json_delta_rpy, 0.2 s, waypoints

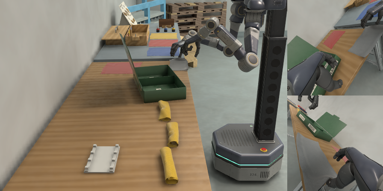R 541 -95 876, 36 40 -84, 56 63 54, 65, tips 15 7 125, 24 87 125, 6 87 125, -10 40 66, -21 39 59. L 459 267 992, 8 -4 -100, -90 42 -9, 45, tips 15 -17 124, 24 -77 126, 7 -77 126, -10 -40 66, -21 -39 60. Base. Camera 619 2245 1542, 7 -92 -38, -100 -6 -4

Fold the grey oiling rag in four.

{"right": {"position": {"x": -2.5, "y": 3.1, "z": 0.6}, "rotation": {"roll": 0.0, "pitch": 0.1, "yaw": 7.0}, "thumb": {"thumb_x": 0.1, "thumb_y": -0.2, "thumb_z": 0.0}, "index": {"index_x": 0.0, "index_y": 0.2, "index_z": 0.0}, "middle": {"middle_x": 0.0, "middle_y": 0.2, "middle_z": 0.0}, "ring": {"ring_x": 0.0, "ring_y": 0.0, "ring_z": 0.1}, "little": {"little_x": 0.5, "little_y": 0.4, "little_z": -1.1}}, "left": {"position": {"x": -0.5, "y": 1.0, "z": 0.8}, "grip": 0.48, "thumb": {"thumb_x": -0.1, "thumb_y": -0.2, "thumb_z": 0.0}, "index": {"index_x": -0.6, "index_y": -0.1, "index_z": -0.1}, "middle": {"middle_x": 0.1, "middle_y": -0.3, "middle_z": 0.0}, "ring": {"ring_x": 0.0, "ring_y": 0.0, "ring_z": 0.5}, "little": {"little_x": 0.6, "little_y": -0.1, "little_z": 0.1}}, "base": {"forward": 0.6, "left": 0.0, "turn_left": 0.0}}
